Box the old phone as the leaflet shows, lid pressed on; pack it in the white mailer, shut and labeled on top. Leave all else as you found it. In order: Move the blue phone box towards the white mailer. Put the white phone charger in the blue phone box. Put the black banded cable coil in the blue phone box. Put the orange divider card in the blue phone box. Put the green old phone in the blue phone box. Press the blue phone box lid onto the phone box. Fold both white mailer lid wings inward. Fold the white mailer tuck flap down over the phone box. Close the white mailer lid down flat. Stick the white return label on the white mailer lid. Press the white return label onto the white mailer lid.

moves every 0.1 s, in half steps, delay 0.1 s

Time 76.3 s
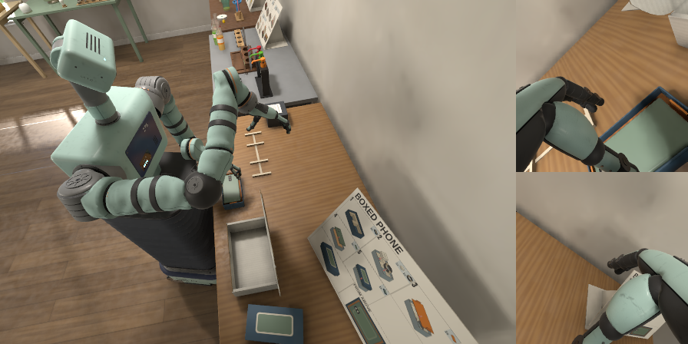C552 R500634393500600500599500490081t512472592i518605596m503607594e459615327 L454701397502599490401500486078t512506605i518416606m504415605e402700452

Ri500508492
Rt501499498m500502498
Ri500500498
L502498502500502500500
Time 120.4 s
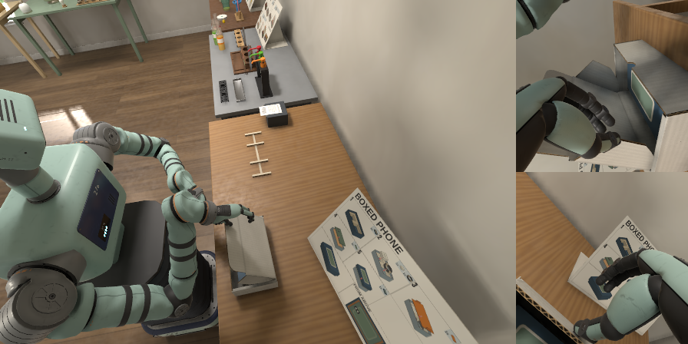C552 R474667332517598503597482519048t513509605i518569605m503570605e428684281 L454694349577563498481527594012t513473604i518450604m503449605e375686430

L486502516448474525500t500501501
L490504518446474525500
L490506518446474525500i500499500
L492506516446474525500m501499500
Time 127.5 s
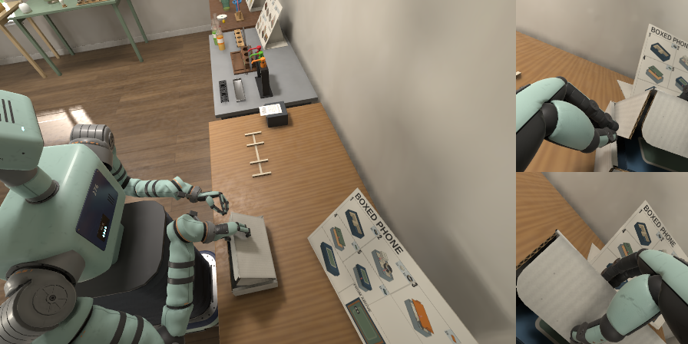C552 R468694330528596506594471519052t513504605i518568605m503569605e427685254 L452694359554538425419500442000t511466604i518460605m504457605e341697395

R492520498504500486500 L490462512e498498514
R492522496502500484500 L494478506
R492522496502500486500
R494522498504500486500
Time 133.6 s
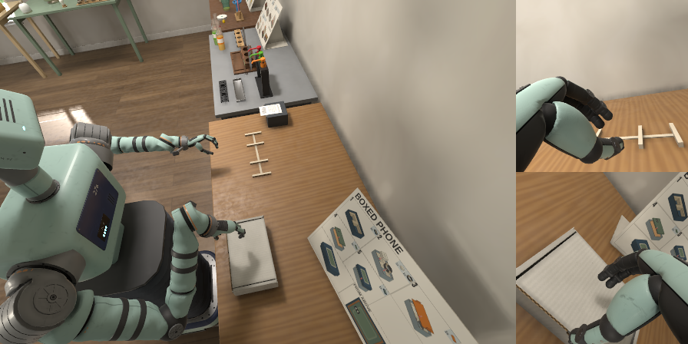C552 R461690329489599498598511519064t513501604i518577605m503578605e426687268 L434696440572566479436553445022t513478604i518443605m504443605e316670427

L474504597528490495500
L474506597528490495500
L476506596528490495500
L476504598528490495500
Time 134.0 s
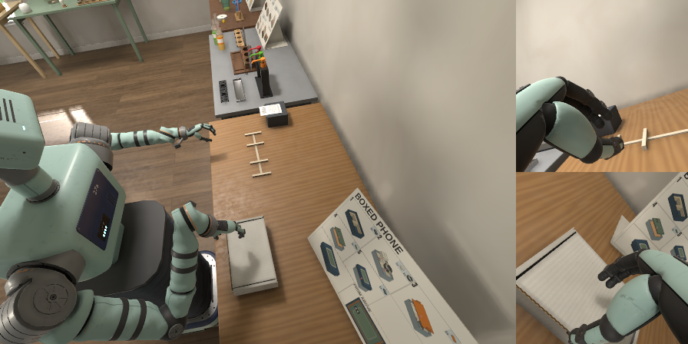C552 R461689329489599498598511519064t513501604i518577605m503578605e426687268 L429698463576565497441566453022t513478604i518443605m504443605e316669429

L476506598528490495500
L476506598528490495500
L474506599528490495500
L476506596528490495500
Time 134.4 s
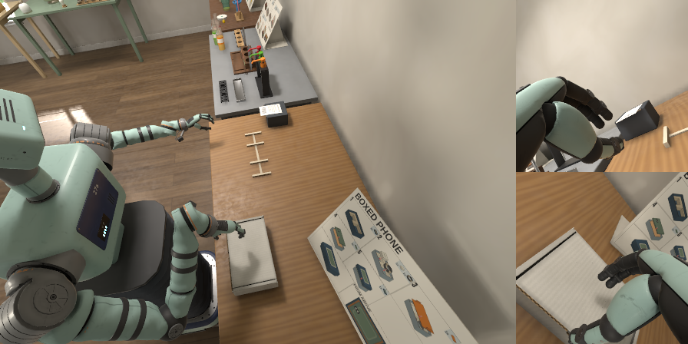C552 R461689329489599498598511519064t513501604i518577605m503578605e426687268 L424700486578561516447577465022t513478604i518443605m504443605e322671431

L476506594528490495500e546522513
L478504590526490498500e550518517
L483502570520492498500
L489500548514494498500
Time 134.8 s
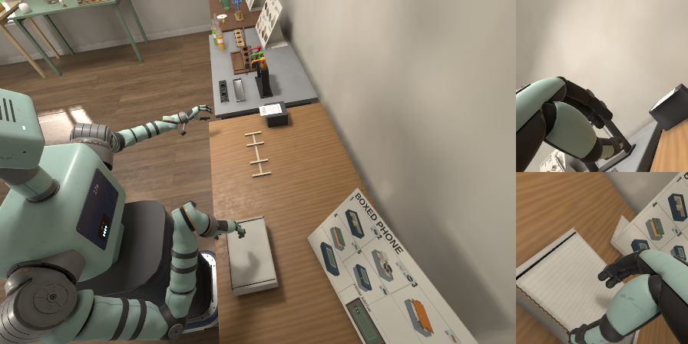C552 R461689329489599498598511519064t513501604i518577605m503578605e426687268 L420701506578554531451584477022t513478604i518443605m504443605e331674435

L492498524
L496496506502498500500
hold
hold
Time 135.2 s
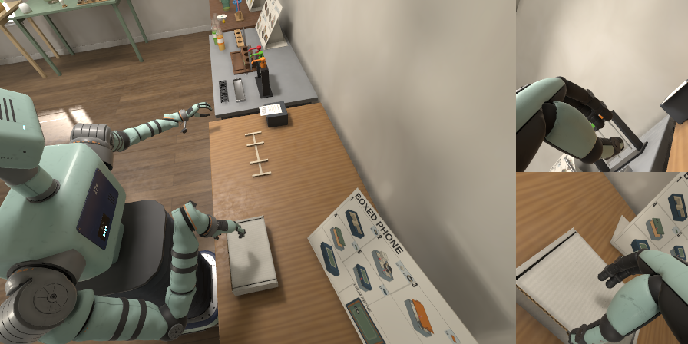C552 R461689329489599498598511519064t513501604i518577605m503578605e426687268 L419702509578553534452585479022t513478604i518443605m504443605e334675436

hold
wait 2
L498496496
hold
hold
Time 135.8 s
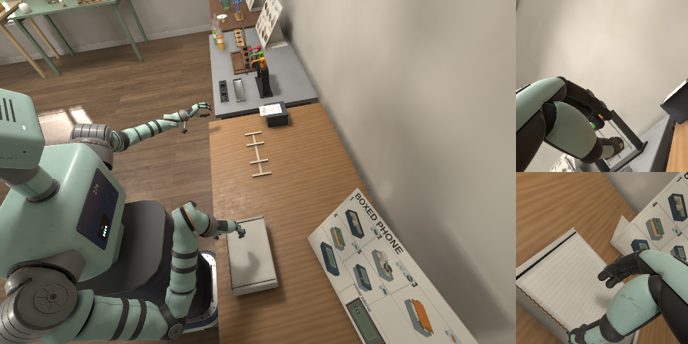C552 R461689329489599498598511519064t513501604i518577605m503578605e426687268 L419702509578553534451585479022t513478604i518443605m504443605e334675436

hold
B502503495
B507511482
B515521464
B521530449
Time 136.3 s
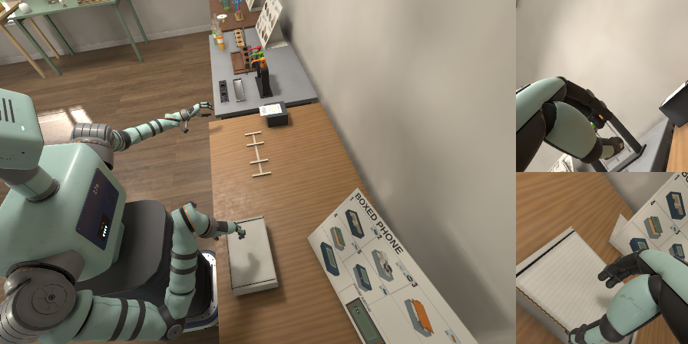C552 R463689327490599499599510514064t513501604i518577605m503578605e425687270 L431700509580552530451585482022t513478604i518443605m504443605e342675442

B524534442
B524534443
B521529451
B514520465
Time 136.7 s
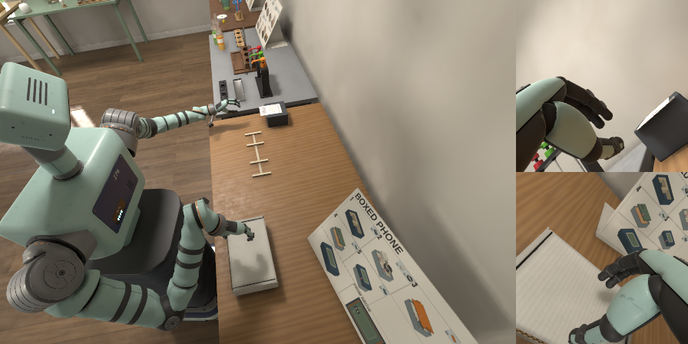C552 R471690328489599500599511499064t513501604i518577605m503578605e423687275 L467703513583553517448585489022t513478604i518443605m504443605e370675459

B506509483
hold
hold
hold
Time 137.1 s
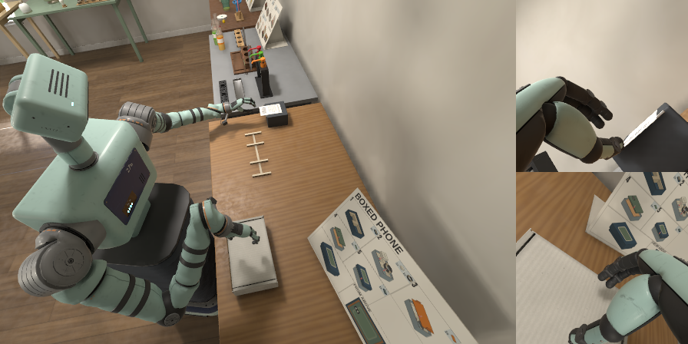C552 R472689326489599501599511494064t513501604i518577605m503578605e422687276 L476701511584553513448585492022t513478604i518443605m504443605e375675461

hold
hold
hold
hold
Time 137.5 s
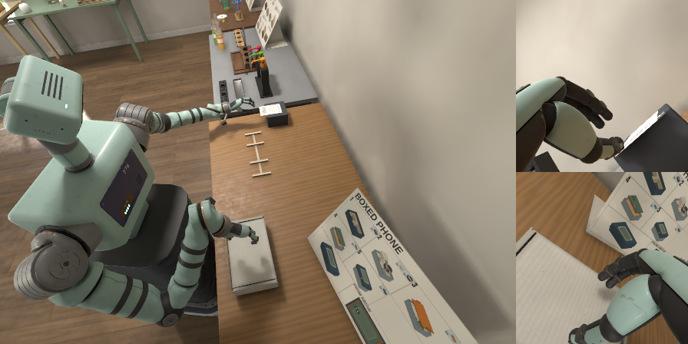C552 R473690327489599500599511494064t513501604i518577605m503578605e423687276 L477702511584553513448585491022t513478604i518443605m504443605e375675461

hold
L512510498500502500500
L528526499500504500500
L538524503502504500500
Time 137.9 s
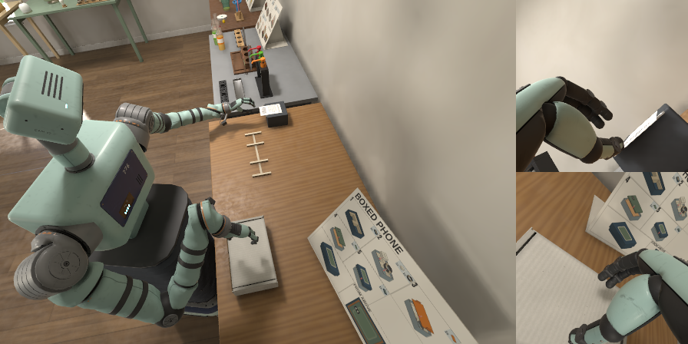C552 R472689326489599501599511494064t513501604i518577605m503578605e423687276 L478704511584553512448585492022t513478604i518443605m504443605e380676461

R500498500 L540518503502504500500
L536508501
L528500501
L514496500
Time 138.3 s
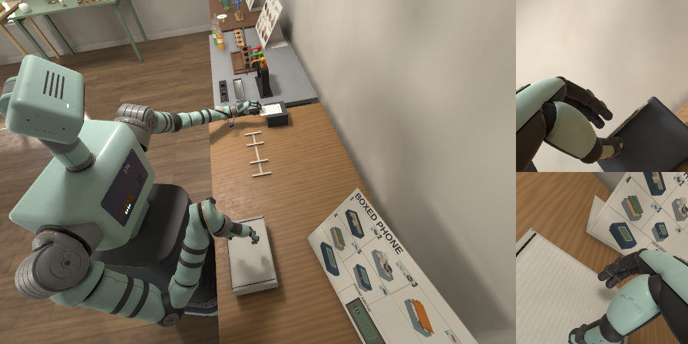C552 R473690326489599500599511494064t513501604i518577605m503578605e423687276 L487708512584553511448585494022t513478604i518443605m504443605e391676462

hold
hold
hold
Rt500506500i500495500m500494500 Lt500496500i500505500m500505500
Rt500511500i500489500m500489500
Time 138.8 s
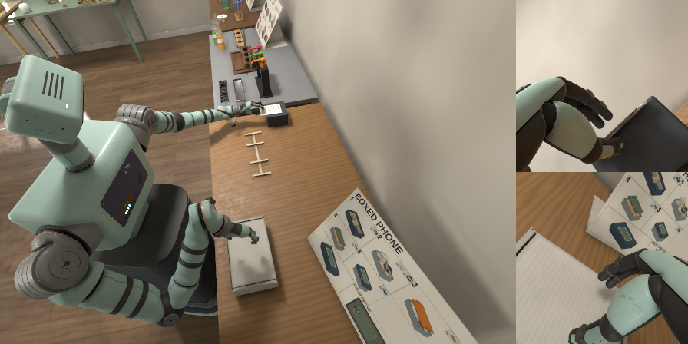C552 R473689326489599501599511494064t513501604i518577605m503578605e423687276 L488708512584553511448585494022t513478604i518443605m504444605e391676462

Rt500503500i500498500m500499500 L498496498i500506500m500505500
Rt500507500i500496500m500498500 Lt500497501i500506500m500505500
Rt500502500i500497500m500497500 Lt500497501i500506500m500505500
Rt500504500 Lt500497500i500506500m500505500
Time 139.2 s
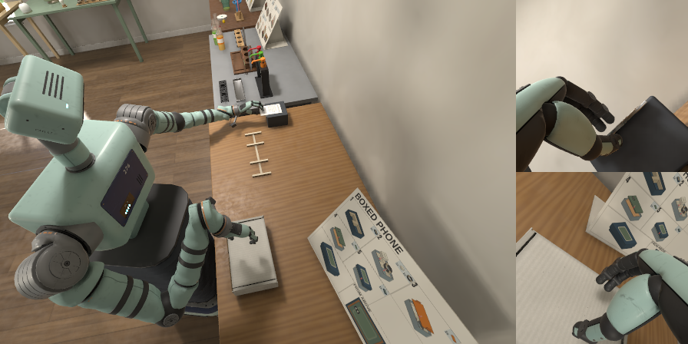C552 R473690326489599501599511494050t513509605i518571606m503572605e423687276 L488708512584553511447585494011t513474604i518450606m504450605e391676462

Rt500503500i500496500m500495500 Lt500495500i500506500m500505500
Rt500502500i500499500m501500500 Lt500494500i500506500m500505500
Rt500506500i500496500m500499500 Lm500505500
Rt500500499i500499500 Lt500498500i499503499m500501500
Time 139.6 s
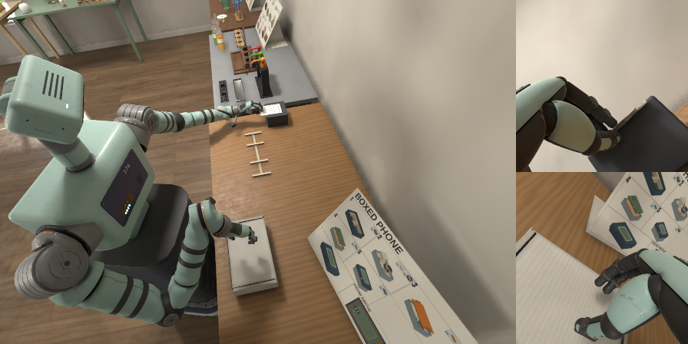C552 R473689326489599501599511494043t513512605i518567606m504568605e423687276 L488708512584553511448585494002t513470605i518456606m504456606e391676462

Rt500504500i500496500m500497500 Lt500494498i499504499m500501499
Rt500499500i500501500m500498500 Lt500491496i499505498m500501498
Ri500501500 L498488498
Rt500498500 L494472498t501493498m500502499
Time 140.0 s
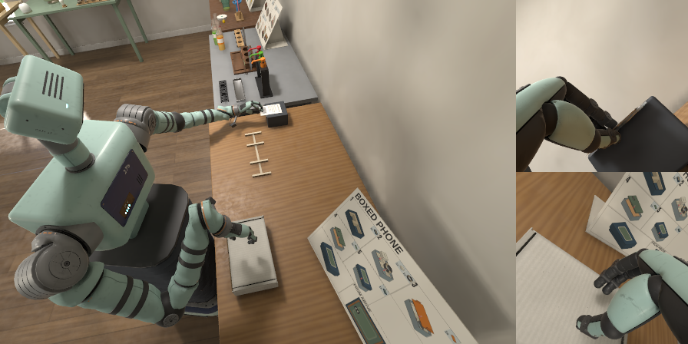C552 R473690326489599501599511494038t513515604i518564606m503566605e423687276 L488708512584553511448585494000t513468604i518457606m503456605e391676462

L492458498t501495499
L488448496i499506498
L488440496
L488436496
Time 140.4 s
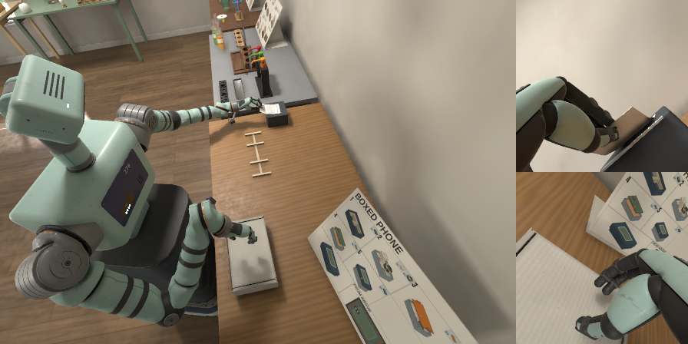C552 R472689326489599501599511494040t513513604i518566606m503565605e423687276 L487697512584553511447585494000t513467604i517458605m503456605e383672464

L488434496
L486430496
L486434496
L488446496
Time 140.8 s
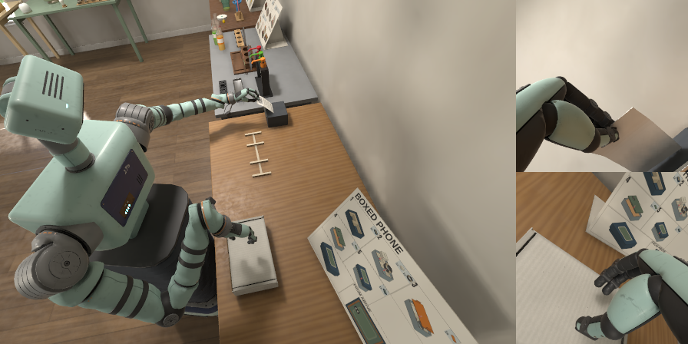C552 R473690326489599501599511494040t513513604i518566606m503565605e423687276 L484685511584553511447585494000t513467604i517458605m503456605e376666468

R500496486500498498500 L492464482500504498500
R507496466500492496500 L493482456500510500500
R513494444502486494500 L495494428500518500500
R519492426502482492500 L494496406500522500500
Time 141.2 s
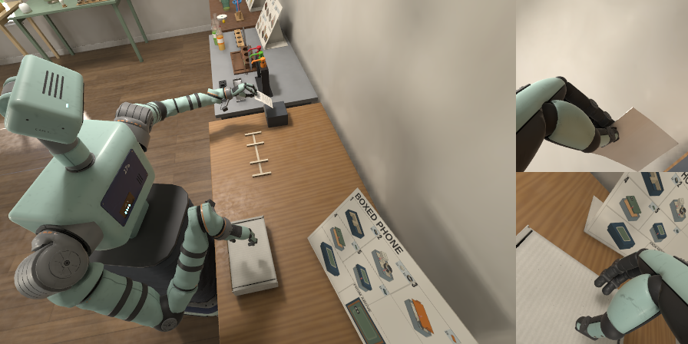C552 R474689322491600500600509498040t513513604i518566606m503565605e422685267 L483680505584553507447584496000t513467604i517458605m503456605e370664468

R518492418502480490500 L494496398500524500500
R519492420502480490500 L494498396500526500500
R517492434500482492500 L494500396500528500500
R511494452500488494500 L494500396500528500500
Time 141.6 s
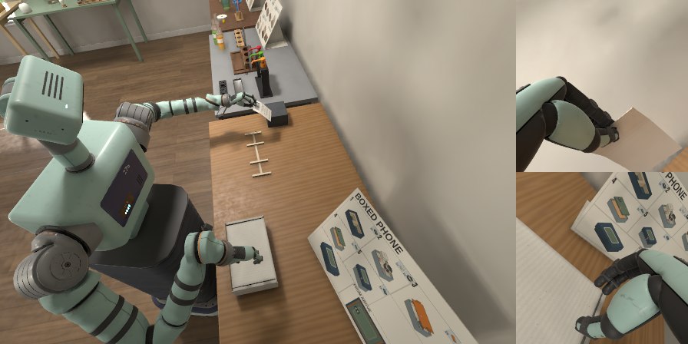C552 R479688303498600500599502515040t513513604i518566606m503565605e416680249 L482680480584554490447584507000t513467604i517458605m503456605e365663467

R505496472500494496500 L496500398502526500500
R500496488 L496500396502526500500
R498496496 L494500396500526500500
L494498396500526502500e504502500
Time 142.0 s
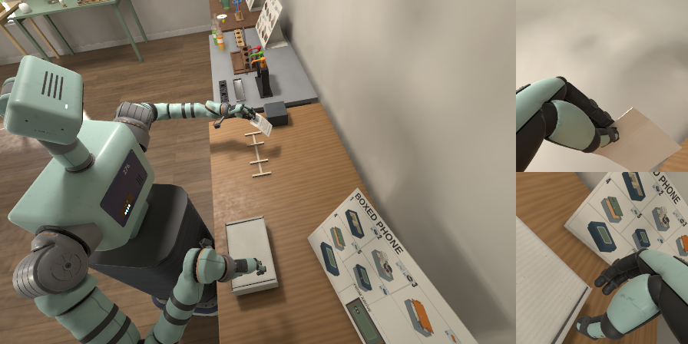C552 R480688300500600500598500517040t513513604i518566606m503565605e414680246 L481680460581554477449584517000t513467604i517458605m503456605e364663466

L496498394500528502500e510502504
L496498394500528500500e518500508
L496498396500526500500e522500508
L496498396500526500500
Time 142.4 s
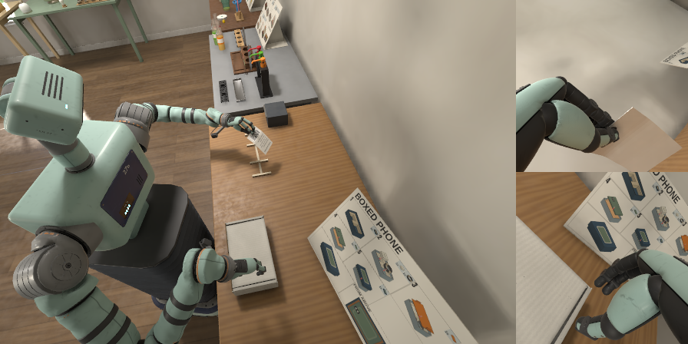C552 R480688299500600500599500517040t513513604i518566606m503565605e414680246 L480681436574555462452584526000t513467604i517458605m503456605e367664467

L494498394502526500500
L494498394502526500500
L496500396500528502500t500496498i500504499
L498500396500528502500
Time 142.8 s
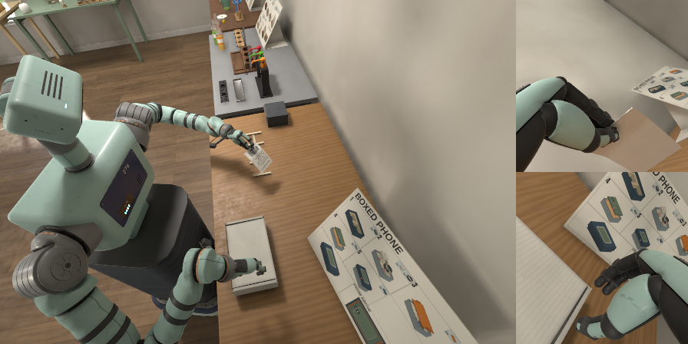C552 R480688299500600500599500517040t513513604i518566606m503565605e414680247 L478681413566555449458584535000t513467604i517458605m503456605e375665468

L498498394502526500500
L496498396502526500500
L496498396502526502500i500501499
L496500394502526502500
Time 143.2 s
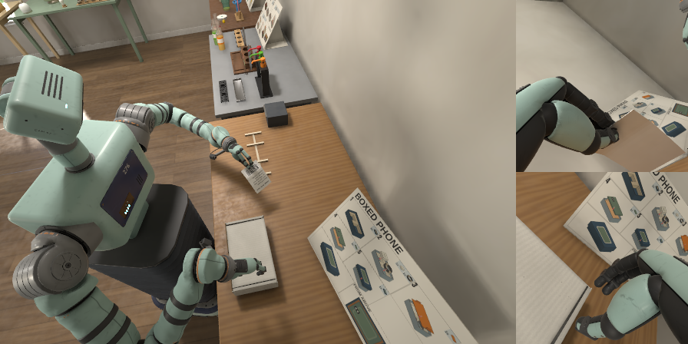C552 R480688299500600500599500517040t513513604i518566606m503565605e414680247 L478681390555556437464583543000t512468604i517459605m503457605e389667468

L496500394500526500500
L498498396500526500500
L498498396502528502500
L498500394502528502500
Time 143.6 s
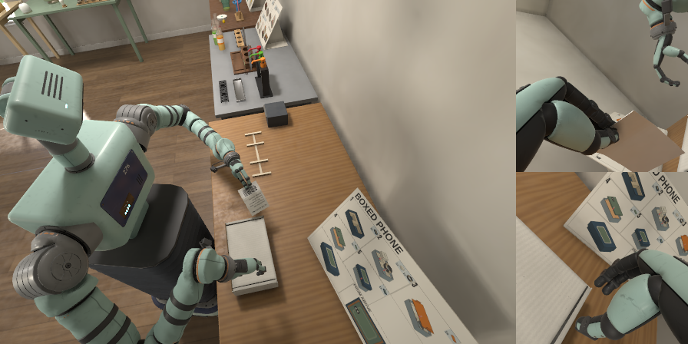C552 R480688299500600500599500517040t513513604i518566606m503565605e414680247 L477682367542556428473583549000t512468604i517460605m503457605e409670464

L498500394502526500500
L498498396502526500500
L496498396502526500500
L496498398502524500500
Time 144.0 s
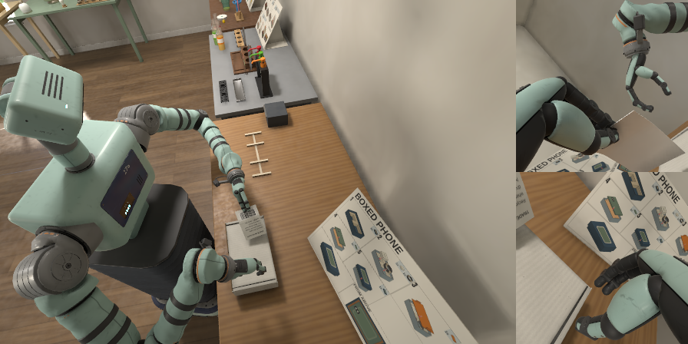C552 R480688299500600500599500517040t513513604i518566606m503565605e414680246 L475682344527556422482583554000t512468604i517460605m503457605e429671453

L498498412502522500500
L499498434502516500500
L499498460502510500500
L498498484
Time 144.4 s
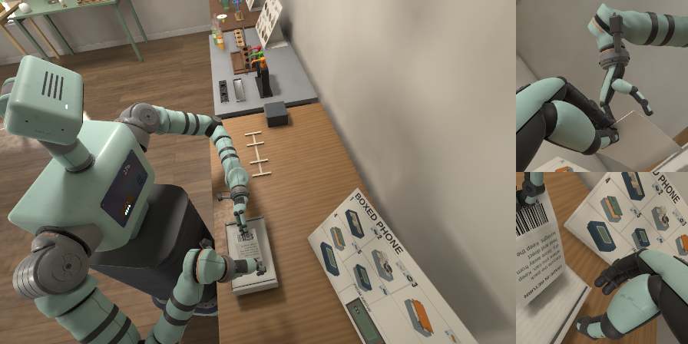C552 R480688299500600500599500517040t513513604i518566606m503565605e414680246 L475683327516557419490582556000t512468604i517460605m503457605e441670442

hold
hold
hold
hold
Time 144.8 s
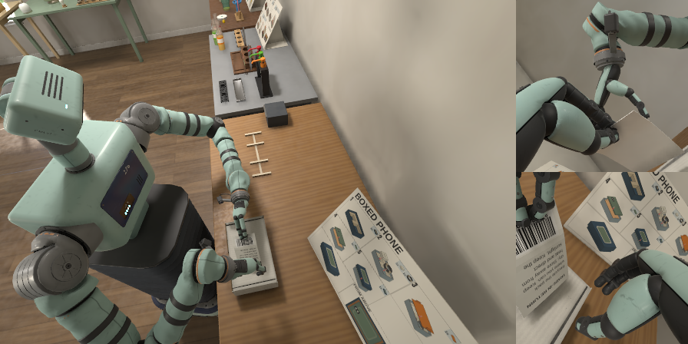C552 R480688299500600500599500517040t513513604i518566606m503565605e414680246 L474683326515557419490582557000t512468604i517460605m503457605e441670442

hold
L500498502
hold
hold
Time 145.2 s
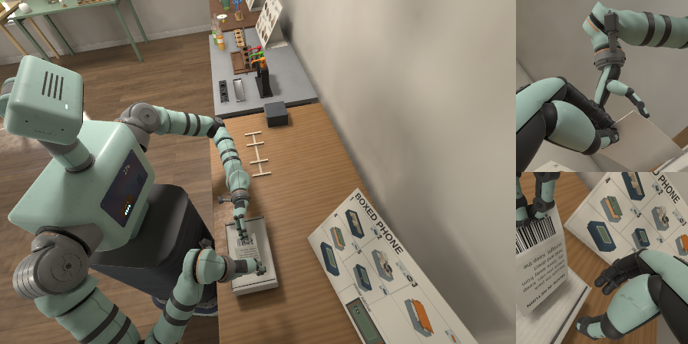C552 R480688299500600500599500517040t513513604i518566606m503565605e414680246 L475683326515558420490582557000t512468604i517460605m503457605e441670442

hold
L498510504
L500522506
L500526504
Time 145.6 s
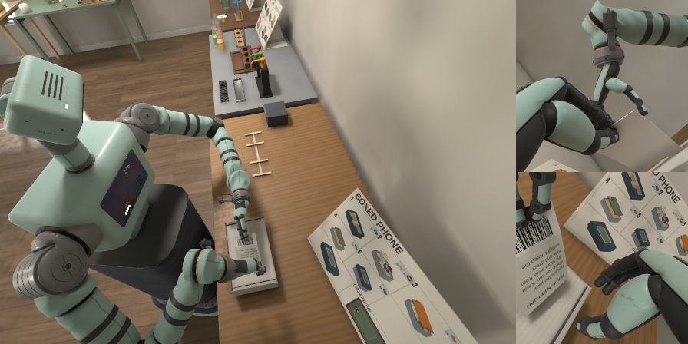C552 R480688299500600500599500517040t513513604i518566606m503565605e414680246 L475686327515558420490582557000t512468604i517460605m503457605e440671441

R498498504 L498528504
R496508518 L496526508e484520496
R493516532 L496524512502500502500e484514502
R491520540500498500500 L494524516504500502500
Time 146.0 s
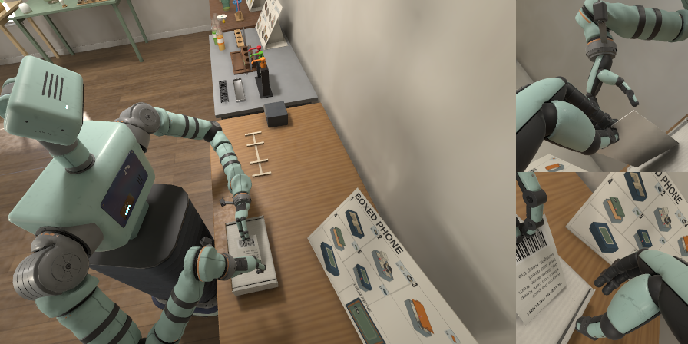C552 R479690303500600500599500517040t513513604i518566606m503565605e415681249 L475692328514558420490581557000t512468604i517460605m503457605e436675441

R491520542 L494522518506500500500
R491522540 L496522518506500500500
R491520540 L496522516504500500500
R493522538 L494524514506500502500
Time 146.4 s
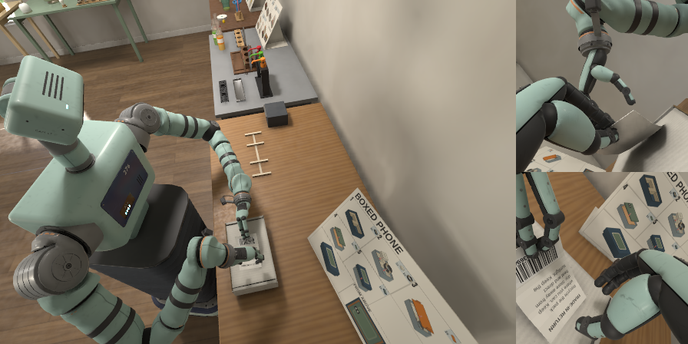C552 R478695312500600500598500518040t513513604i518566606m503565605e415684255 L474698332514561422490579560000t512468604i517460605m503457605e434675443

R493524534 L494524512506500502500
R493524528 L496524510504500500500
R494524520 L498522508504500500500
R494526516 L498512504
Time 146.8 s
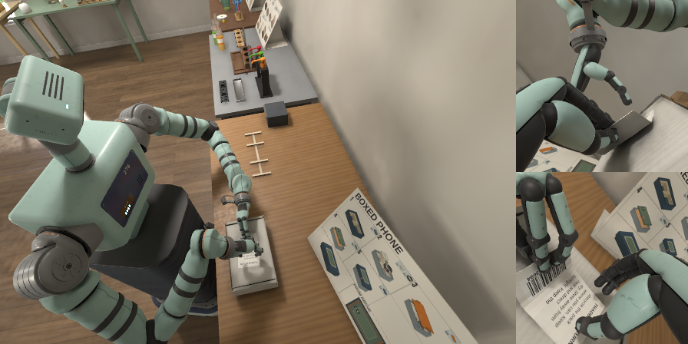C552 R477702319500600500598500518040t513513604i518566606m503565605e414687259 L474704335514564424489577563000t512468604i517459605m503457605e433676444

R494526516 Lt501494498m500502498
R494524514
R496522512
R498512506
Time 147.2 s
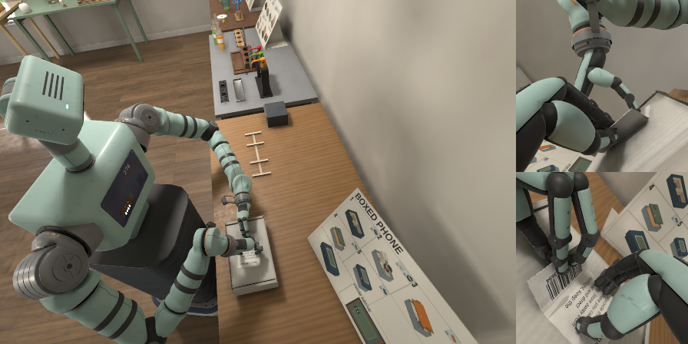C552 R476707322500600500598500518040t513513604i517565605m503565605e413688260 L474704335514564424489577563000t512468604i518459605m503457604e433676444

R496504502
hold
hold
Lt502496499m500501500
Lt501499500i500501500
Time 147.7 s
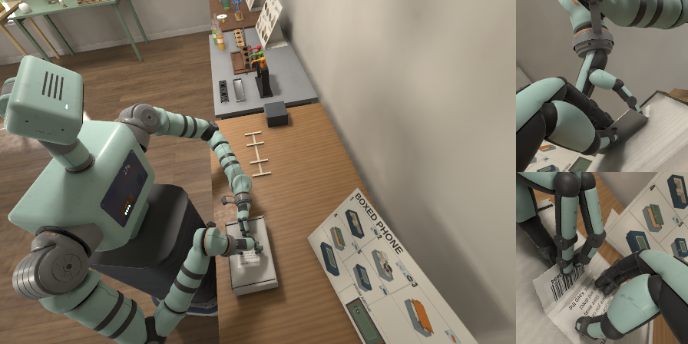C552 R476707322501600500598499518040t513513604i517565605m503565605e412688260 L474704335514564424489577563000t512468604i518459605m503457604e433676444

Lt500501500i500499500m500499500
Lt500501500m500498500
Ri501501500m500501500 Lt500502500i500498501m500497500
Rm500501501 L498498500t500503500i500497501m500497500
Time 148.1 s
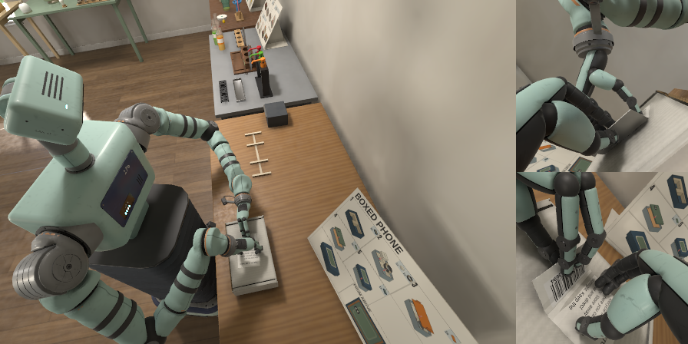C552 R476707322501600500598499518040t513513604i517566605m503566605e412688260 L474704335514564424489577563000t511469604i518458605m503455604e433676444

Lt501506500i500493500m500495500
Lt502507501i500491500m500495501
Ri501500500 Lt502507500m500495501
Lt503506500i500495500
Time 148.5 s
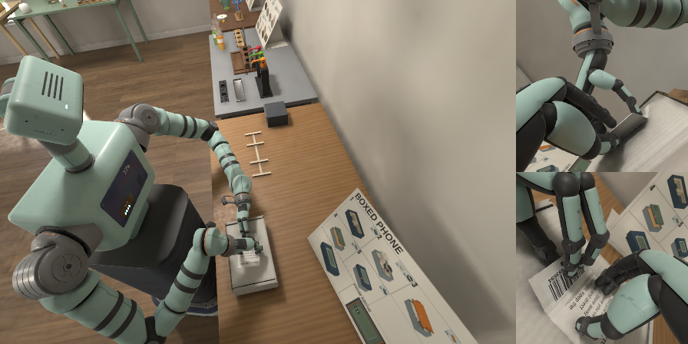C552 R476707322501600500598499518040t513513604i518566605m503566605e412688260 L474704335514564424489577563011t511475604i518451606m503451604e433676444

Lt503504500
L496494504
L496492508
L496494512t503500501
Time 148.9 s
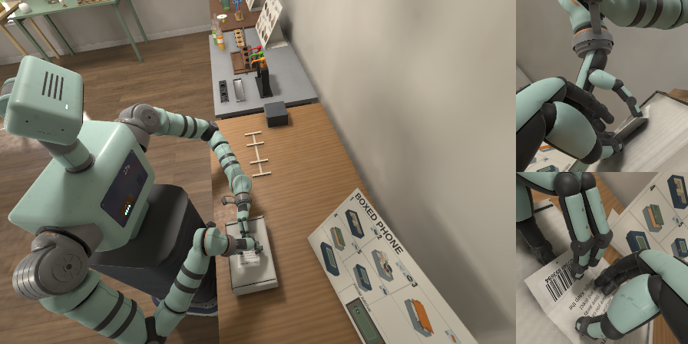C552 R476707322501600500598499518040t513513604i519565605m504565605e412688260 L474704335514564424489577563018t512479604i518448606m503448605e433676444

Ri500501501 L496494514
R498498500500500500500 L500498496t501497500
Ri499501501m500502501 Lt499495500
R500498498i499500500 Lt498495500
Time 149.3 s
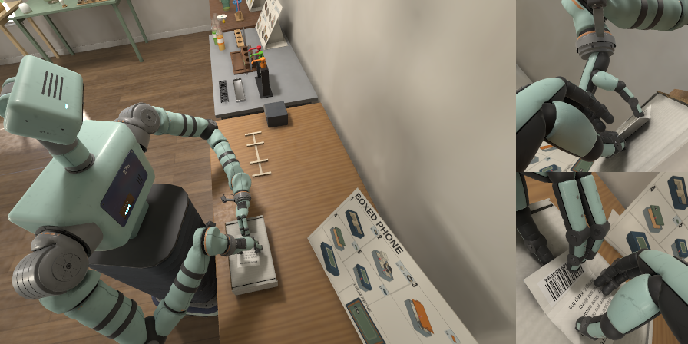C552 R476707322501600500598499518040t513513604i518566606m503566606e412688260 L474704335514564424489577563017t514478605i518448606m503448605e433676444

hold
hold
hold
hold
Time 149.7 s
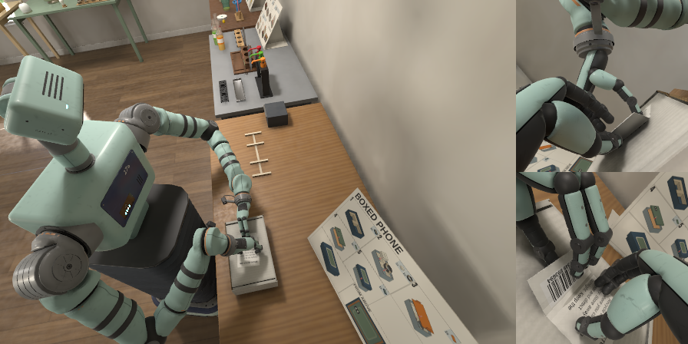C552 R476707322501600500598499518040t513513604i518566606m504566606e412688260 L474704335514564424489577563013t513474605i518448606m503448605e433676444

Rm499501500
hold
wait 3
Ri500500499 L498496502
L496496506
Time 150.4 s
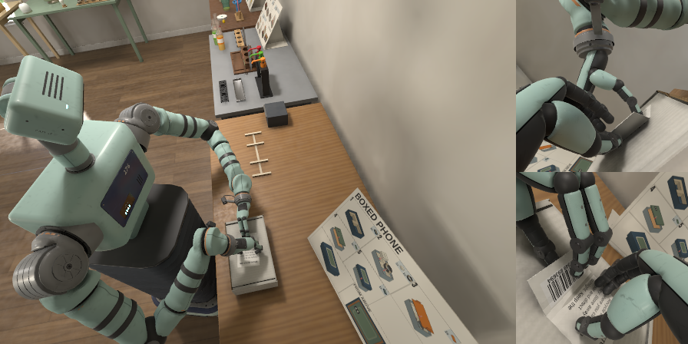C552 R476707322501600500598499518040t513513604i518566606m503566606e412688260 L474704336514564424489577563013t513474605i518448606m503448605e433675445

L496496508
Rm501501499 L496496510
L496496510
Ri500500501m501500500 L496496510502500500500
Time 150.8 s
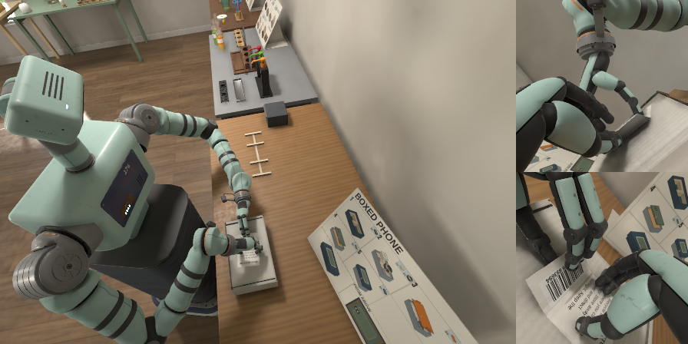C552 R476707322501600500598499518041t513513604i518566605m504567605e412688260 L473703338514564424489577563013t513474605i518448606m503448605e432675446

L496496510
L494494510
R498498500 L496494510
hold
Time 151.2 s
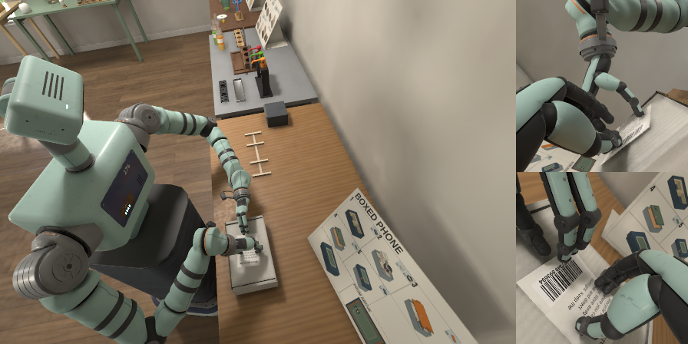C552 R476707322501600500598499518041t513513604i518566606m504566605e412688260 L473703340514565425489576564013t513474605i518448606m503448605e431673448

hold
L498496498502500502500
R498490500i500500499 L498488494514500504500
R498482498 L500480488526500506500
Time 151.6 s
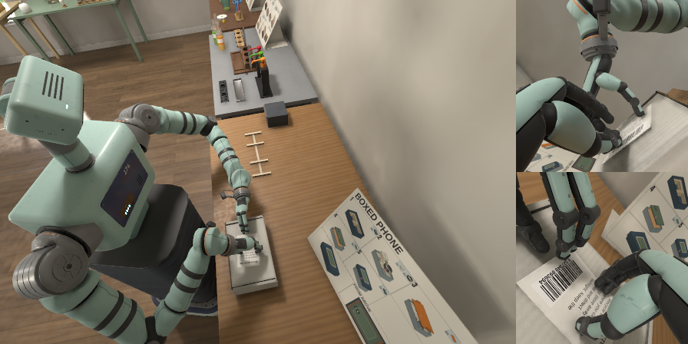C552 R476706322501600500598499518040t513513604i518566606m504566605e413688261 L473702340513568428488573567013t513474605i518448606m503448605e434670449

R496480488 L502478480532500505500
R494484480 L504482476532500505500
R494492474i500500501 L505496470520500504500
R492502476 L507512462508500502500
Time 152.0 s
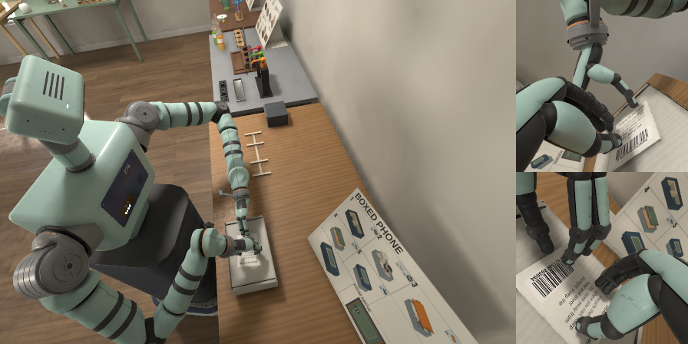C552 R476703319501600500598499518040t513513604i518566605m504566605e412688258 L474700335510582443485558580013t513474605i518448606m503448605e451653445

R494512486 L505522466
R498518496 L502522478
R500514500 L500524490
R498508500 L498520496
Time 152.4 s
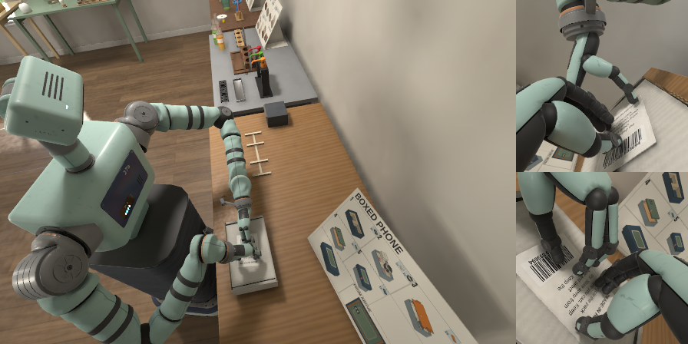C552 R475707317501600500598499518040t513513604i517565606m504566605e410688256 L475705330510582444485557581011t513471604i518448606m503448605e453657439

L498514500t500502500
Rm499499500 Lt500506501
R500504496 L500504502t500509502
R502504490i501499499 L498504508t500512503
